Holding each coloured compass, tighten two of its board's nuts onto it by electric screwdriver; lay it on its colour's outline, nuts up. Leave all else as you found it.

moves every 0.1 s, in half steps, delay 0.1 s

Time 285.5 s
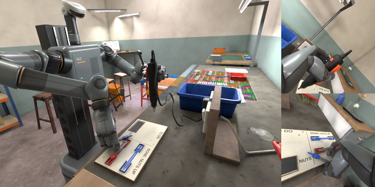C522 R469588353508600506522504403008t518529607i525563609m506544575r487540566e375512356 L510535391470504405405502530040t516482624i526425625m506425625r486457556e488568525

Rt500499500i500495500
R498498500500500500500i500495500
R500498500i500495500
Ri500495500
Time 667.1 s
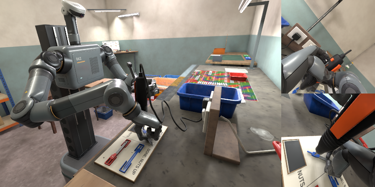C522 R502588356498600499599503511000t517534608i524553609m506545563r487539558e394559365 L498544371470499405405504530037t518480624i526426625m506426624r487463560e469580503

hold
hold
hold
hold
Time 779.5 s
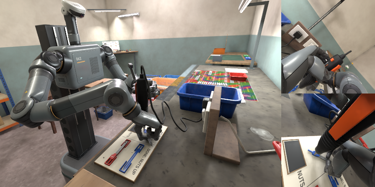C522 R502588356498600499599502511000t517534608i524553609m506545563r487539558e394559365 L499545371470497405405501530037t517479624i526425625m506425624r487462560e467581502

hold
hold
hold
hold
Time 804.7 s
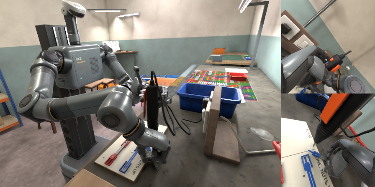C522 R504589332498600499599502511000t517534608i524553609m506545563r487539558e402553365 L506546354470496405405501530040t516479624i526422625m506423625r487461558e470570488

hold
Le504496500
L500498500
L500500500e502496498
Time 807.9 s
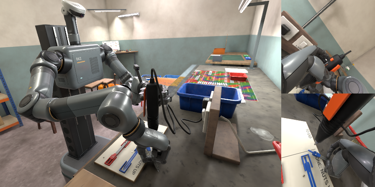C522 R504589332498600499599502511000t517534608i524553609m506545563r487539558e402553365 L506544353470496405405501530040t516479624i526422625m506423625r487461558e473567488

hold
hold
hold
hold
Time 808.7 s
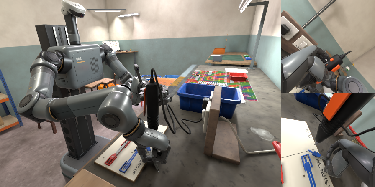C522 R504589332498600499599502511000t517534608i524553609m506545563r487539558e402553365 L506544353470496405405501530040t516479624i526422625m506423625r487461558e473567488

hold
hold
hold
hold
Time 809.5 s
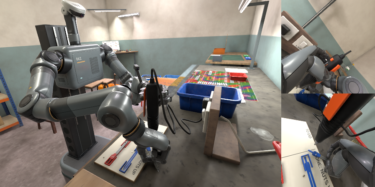C522 R504589332498600499599502511000t517534608i524553609m506545563r487539558e402553365 L506544353470496405405501530040t516479624i526422625m506423625r487461558e473567488

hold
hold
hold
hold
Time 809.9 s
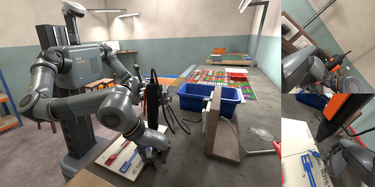C522 R504589332498600499599502511000t517534608i524553609m506545563r487539558e402553365 L506544353470496405405501530040t516479624i526422625m506423625r487461558e473567488

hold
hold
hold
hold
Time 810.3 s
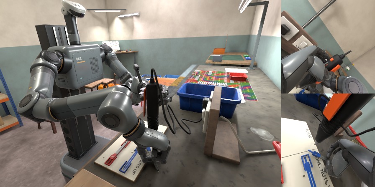C522 R504589332498600499599502511000t517534608i524553609m506545563r487539558e402553365 L506544353470496405405501530040t516479624i526422625m506423625r487461558e473567488

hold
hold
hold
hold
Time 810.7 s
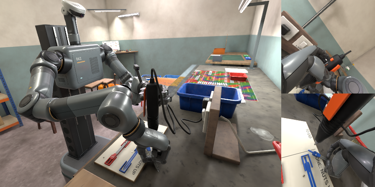C522 R504589332498600499599502511000t517534608i524553609m506545563r487539558e402553365 L506544353470496405405501530040t516479624i526422625m506423625r487461558e473567488

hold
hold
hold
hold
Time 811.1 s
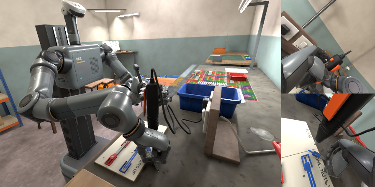C522 R504589332498600499599502511000t517534608i524553609m506545563r487539558e402553365 L506544353470496405405501530040t516479624i526422625m506423625r487461558e473567488

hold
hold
R500488502
R500480504 L498494504
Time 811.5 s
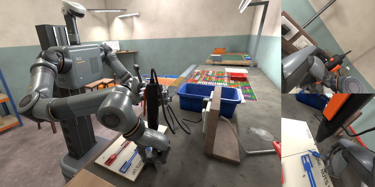C522 R504588332498600499599503511000t517534608i524553609m506545563r487539558e402553365 L506544353470496405405501530040t516479624i526422625m506423625r487461558e473567488

R496478524 L497476510
R494484548 L492462519498500500500e524492520
R492490572 L484470545498500502500e520512542
R489496583 L476490568e515532564
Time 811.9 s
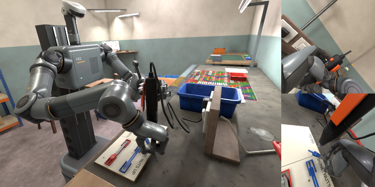C522 R504585341498600499599502511000t517534608i524553609m506545563r487539558e398554364 L504539358470496405405500530041t516479624i526422625m506423625r487461558e477567493

R489498577 L476496570500500502500
R493498562 L479498558
R497502540 L484498541
R496506522 L490498527498500500500
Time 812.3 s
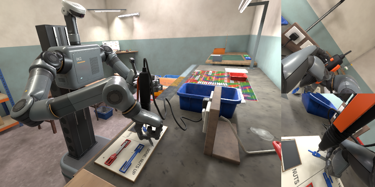C522 R502585355498600499599502511000t517534608i524553609m506545563r487539558e394558365 L500539371470496405405499530040t516479624i526422625m506423625r487461558e480572505

R499504510 L495496516
L497498506
hold
hold
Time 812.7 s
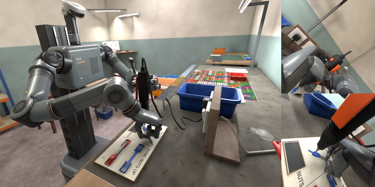C522 R502586356498600499599502511000t517534608i524553609m506545563r487539558e394558365 L499539372470495405405499530041t516479624i526422625m506423625r487461558e479573507

hold
hold
R498498502
R498500502
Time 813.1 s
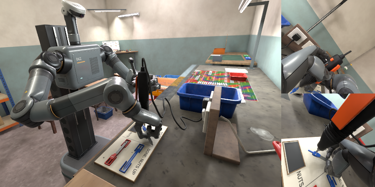C522 R502586356498600499599502511000t517534608i524553609m506545563r487539558e394558365 L499539372470495405405499530041t516479624i526422625m506423625r487461558e479573507

R498502500
R500504500
R500504500
R500504502
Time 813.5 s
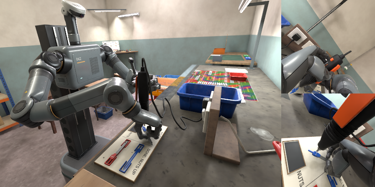C522 R502586356498600499599503511000t517534608i524553609m506545563r487539558e394559365 L499539372470495405405499530041t516479624i526422625m506423625r487461558e479573507

R498504502
R498504502
R500504500
R500504500
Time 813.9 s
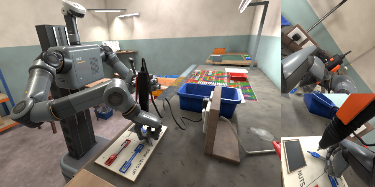C522 R502588356498600499599503511000t517534608i524553609m506545563r487539558e394559365 L499539372470495405405499530041t516479624i526422625m506423625r487461558e479573507

R500498502
hold
hold
hold
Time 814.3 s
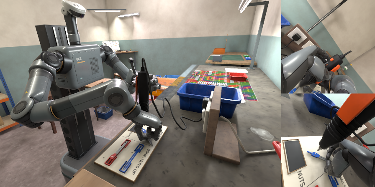C522 R502588356498600499599503511000t516534608i524553609m506545563r487539558e394559366 L499539372470495405405499530041t516479624i526422625m506423625r487461558e479573507

hold
hold
hold
hold
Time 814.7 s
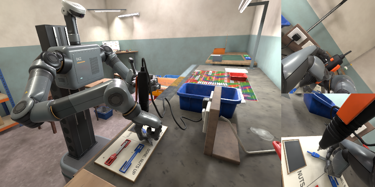C522 R502588356498600499599503511000t516534608i524553609m506545563r487539558e394559366 L499539372470495405405499530041t516479624i526422625m506423625r487461558e479573507

hold
hold
hold
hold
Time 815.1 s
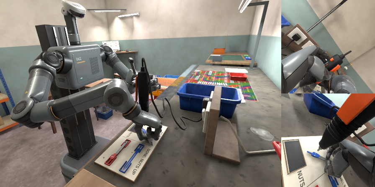C522 R502588356498600499599503511000t516534608i524553609m506545563r487539558e394559366 L499539372470495405405499530041t516479624i526422625m506423625r487461558e479573507

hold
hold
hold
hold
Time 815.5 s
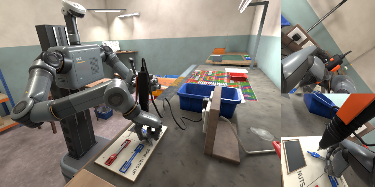C522 R502588356498600499599503511000t516534608i524553609m506545563r487539558e394559366 L499539372470495405405499530041t516479624i526422625m506423625r487461558e479573507

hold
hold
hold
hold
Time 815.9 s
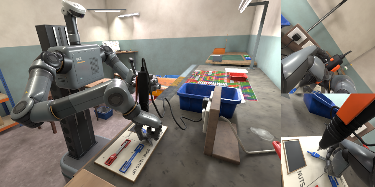C522 R502588356498600499599503511000t516534608i524553609m506545563r487539558e394559366 L499539372470495405405499530041t516479624i526422625m506423625r487461558e479573507

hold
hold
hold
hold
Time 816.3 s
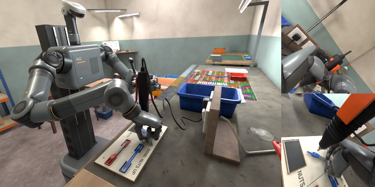C522 R502588356498600499599503511000t516534608i524553609m506545563r487539558e394559366 L499539372470495405405499530041t516479624i526422625m506423625r487461558e479573507

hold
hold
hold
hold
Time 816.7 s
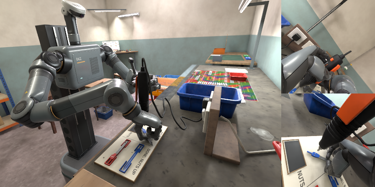C522 R502588356498600499599503511000t516534608i524553609m506545563r487539558e394559366 L499539372470495405405499530041t516479624i526422625m506423625r487461558e479573507

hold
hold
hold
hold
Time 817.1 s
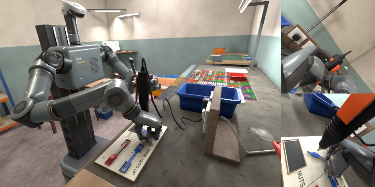C522 R502588356498600499599503511000t516534608i524553609m506545563r487539558e394559366 L499539372470495405405499530041t516479624i526422625m506423625r487461558e479573507

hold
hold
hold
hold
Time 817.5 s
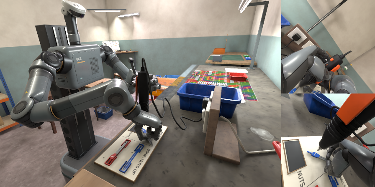C522 R502588356498600499599503511000t516534608i524553609m506545563r487539558e394559366 L499539372470495405405499530041t516479624i526422625m506423625r487461558e479573507

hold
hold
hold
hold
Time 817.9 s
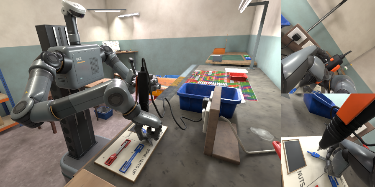C522 R502588356498600499599503511000t516534608i524553609m506545563r487539558e394559366 L499539372470495405405499530041t516479624i526422625m506423625r487461558e479573507

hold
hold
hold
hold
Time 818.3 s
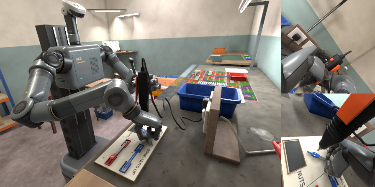C522 R502588356498600499599503511000t516534608i524553609m506545563r487539558e394559366 L499539372470495405405499530041t516479624i526422625m506423625r487461558e479573507

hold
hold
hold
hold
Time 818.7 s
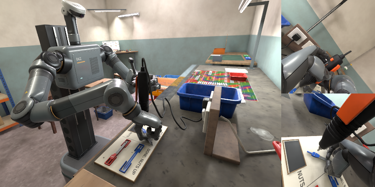C522 R502588356498600499599503511000t516534608i524553609m506545563r487539558e394559366 L499539372470495405405499530041t516479624i526422625m506423625r487461558e479573507

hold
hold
L498508498t501492498i500504499m500504499r500498508
L498518496t502479495i499511498m500510497r500498506
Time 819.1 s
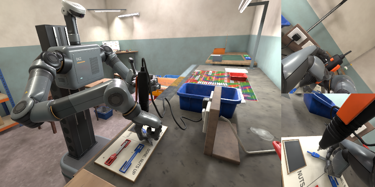C522 R502588356498600499599503511000t516534608i524553609m506545563r487539558e394559366 L499540372470495405405500530041t516480624i526422625m506422625r487461561e479573507

L500518496t504466489i499517496m500516495r500498501
L500512498t505462486i498519496m500518494r500500497
L498504500m500518495r500500497
Lt506464487r500500497
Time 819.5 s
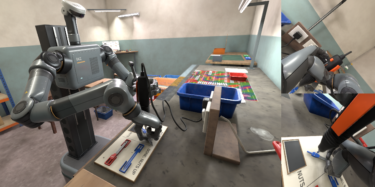C522 R502588356498600499599503511000t516534608i524553609m506545563r487539558e394559366 L499543371470495405405499530038t515477623i526424625m506423624r487460561e476575506

hold
Lr500499497
hold
hold
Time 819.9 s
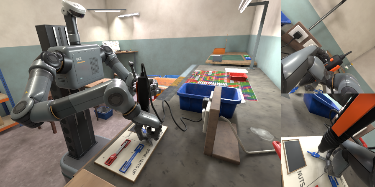C522 R502588356498600499599503511000t516534608i524553609m506545563r487539558e394559366 L499543371470495405405499530038t515477623i526423625m506423624r487459558e476575506

Lt507465487r500499499
hold
Lr500503501
Lt507465488
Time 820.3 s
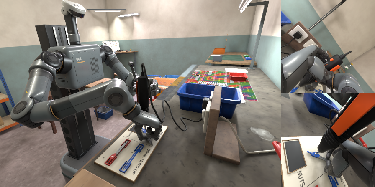C522 R502588356498600499599503511000t516534608i524553609m506545563r487539558e394559366 L499543371470495405405499530038t515477623i526423625m506423624r487459557e476575506

Lr500503502
Lr500502501
hold
Lt505465487
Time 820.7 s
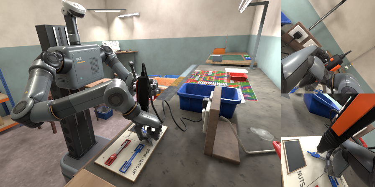C522 R502588356498600499599503511000t516534608i524553609m506545563r487539558e394559366 L499543371470495405405499530038t516477623i526423625m506423624r487462559e476575506

hold
hold
hold
hold
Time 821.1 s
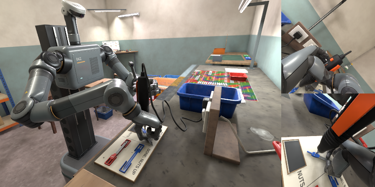C522 R502588356498600499599503511000t516534608i524553609m506545563r487539558e394559366 L499543371470495405405499530038t516477623i526423625m506423625r487463559e476575506

hold
hold
hold
hold
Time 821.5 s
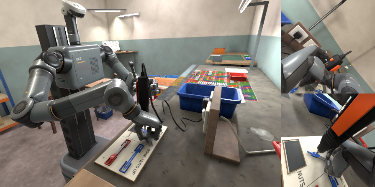C522 R502588356498600499599503511000t516534608i524553609m506545563r487539558e394559366 L499543371470495405405499530038t516477623i526423625m506423625r487463559e476575506

hold
hold
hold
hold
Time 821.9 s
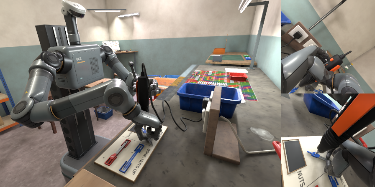C522 R502588356498600499599503511000t516534608i524553609m506545563r487539558e394559366 L499543371470495405405499530038t516477623i526423625m506423625r487463559e476575506

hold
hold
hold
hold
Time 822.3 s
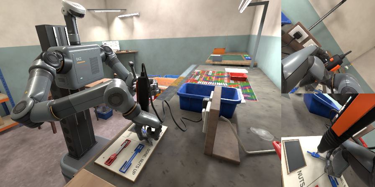C522 R502588356498600499599503511000t516534608i524553609m506545563r487539558e394559366 L499543371470495405405499530038t516477623i526423625m506423625r487463559e476575506

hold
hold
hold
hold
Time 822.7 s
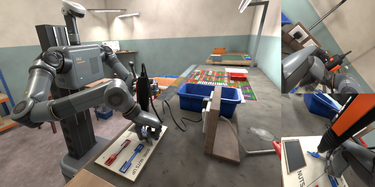C522 R502588356498600499599503511000t516534608i524553609m506545563r487539558e394559366 L499543371470495405405499530038t516477623i526423625m506423625r487463559e476575506

L500500504
L499500508
L499500508498500500500
L499498506
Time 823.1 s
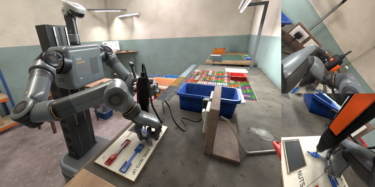C522 R502588356498600499599503511000t516534608i524553609m506545563r487539558e394559366 L500544372470495405405499530038t516477623i526423625m506423625r487463559e476576507

hold
hold
L498498502
hold
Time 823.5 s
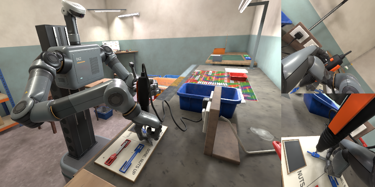C522 R502588356498600499599503511000t516534608i524553609m506545563r487539558e394559366 L500544373470494405405499530038t516477623i526423625m506423625r487463559e475577507

hold
hold
hold
hold
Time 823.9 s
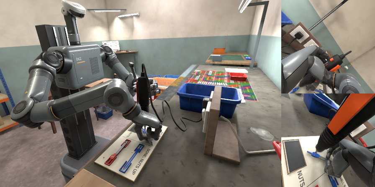C522 R502588356498600499599503511000t516534608i524553609m506545563r487539558e394559366 L499544373470494405405500530038t516477623i526423625m506423625r487463559e475577507

hold
hold
hold
hold
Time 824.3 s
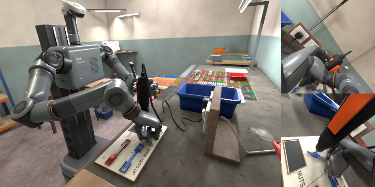C522 R502588356498600499599503511000t516534608i524553609m506545563r487539558e394559366 L499544373470494405405500530038t516477623i526423625m506423625r487463559e475577507

hold
hold
hold
hold
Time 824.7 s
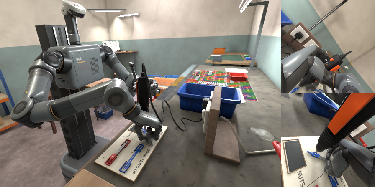C522 R502588356498600499599503511000t516534608i524553609m506545563r487539558e394559366 L499544373470494405405500530038t516477623i526423625m506423625r487463559e475577507

hold
hold
hold
hold
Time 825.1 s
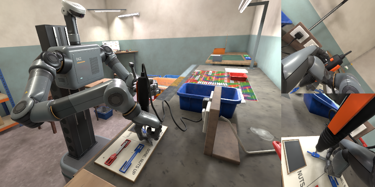C522 R502588356498600499599503511000t516534608i524553609m506545563r487539558e394559366 L499544373470494405405500530038t516477623i526423625m506423625r487463559e475577507

hold
L500498500
L500498498
hold
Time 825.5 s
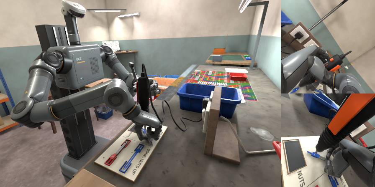C522 R502588356498600499599503511000t516534608i524553609m506545563r487539558e394559366 L500544372470494405405499530038t516477623i526423625m506423625r487463559e475577507

hold
hold
L498498502
hold
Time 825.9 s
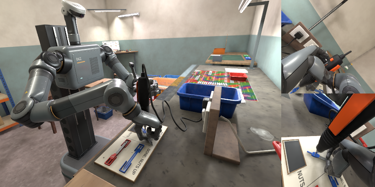C522 R502588356498600499599503511000t516534608i524553609m506545563r487539558e394559366 L500544372470494405405500530038t516477623i526423625m506423625r487463559e475577507

hold
hold
hold
hold
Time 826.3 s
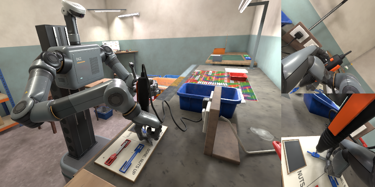C522 R502588356498600499599503511000t516534608i524553609m506545563r487539558e394559366 L499544372470494405405500530038t516477623i526423625m506423625r487463559e475577507

hold
hold
L500500500
hold
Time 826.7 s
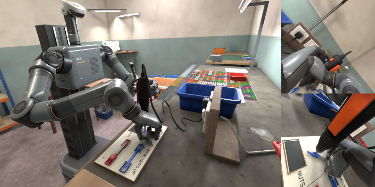C522 R502588356498600499599503511000t516534608i524553609m506545563r487539558e394559366 L500544372470494405405500530038t516477623i526423625m506423625r487463559e475577507

L500498502
hold
hold
L498496500
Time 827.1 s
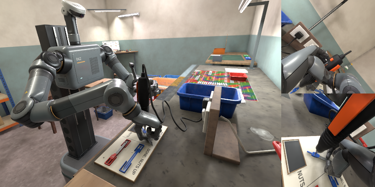C522 R502588356498600499599503511000t516534608i524553609m506545563r487539558e394559366 L500544372470494405405499530038t516477623i526423625m506423625r487463559e475577507

hold
hold
hold
hold
